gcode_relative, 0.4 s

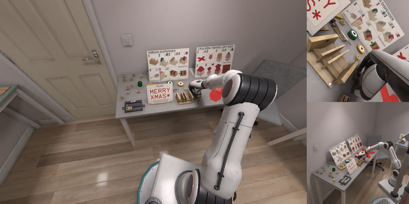R 778 47 15, 14 -15 -98, 75 66 0, 11, tips 24 42 154, 25 88 156, 9 62 103, -14 57 92, -30 56 83. Base. Camera 15 181 722, 60 21 -77, 33 -95 0

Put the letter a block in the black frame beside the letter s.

G91 G1 X1.3 Y-1.7 Z21.9 A0.0 B0.1 C-2.2 S0.0
M100 (thumb) 0.3 4.4 -1.1
M100 (index) 0.8 -3.9 -1.3
M100 (middle) 0.0 -0.2 -7.1
M100 (ring) 0.0 0.2 -6.6
M100 (little) 0.6 1.4 -5.7
